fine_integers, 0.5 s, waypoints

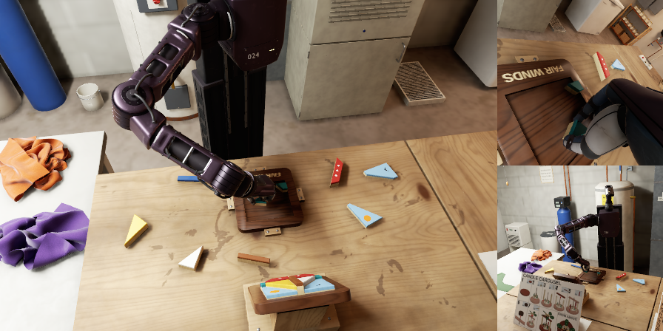R 448 -190 66, 0 0 -100, -9 100 0, 9, tips 13 23 104, 13 53 106, 6 38 53, -9 36 47, -18 35 42. Base. Camera 908 -470 874, -55 30 -78, 47 88 0
44758,-19045,6582,-1354,31356,34,926,1274,2349,10449,1294,5300,10560,560,3769,5292,-878,3564,4712,-1836,3531,4240,0,0,0

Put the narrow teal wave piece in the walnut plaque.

40465,-19869,6559,-13277,28436,-5,0,1480,4019,9965,1522,3686,10021,558,3772,5286,-897,3587,4712,-1805,3532,4229,-7,-1,0
